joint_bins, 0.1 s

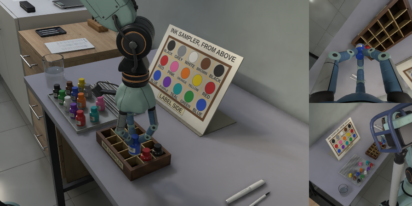R joints 9 37 95 2 40 -55, 510 -82 865, 0 0 -100, 71 70 0, 15, tips 0 -16 146, 12 6 146, -14 8 146. Torso joints 274. Base. Camera 479 -731 1343, 10 86 -51, 100 -9 4

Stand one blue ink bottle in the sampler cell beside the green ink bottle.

128 131 128 128 125 126 0 128 128 128 128 128 128 128 128 128 128 128 128 128
